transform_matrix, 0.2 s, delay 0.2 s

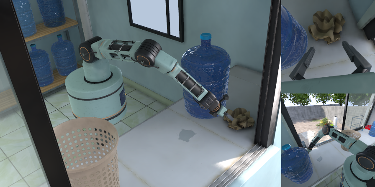R 748 -173 106, 49 40 -77, 65 -76 1, 80. Camera 489 -1604 1190, -11 84 -53, 99 7 -10
matrix: 0.584 0.648 0.489 0.748 0.507 -0.762 0.404 -0.173 0.634 0.012 -0.773 0.106; gripper: 0.080

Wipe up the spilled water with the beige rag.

matrix: 0.594 0.634 0.496 0.798 0.495 -0.773 0.396 -0.131 0.634 0.011 -0.773 0.064
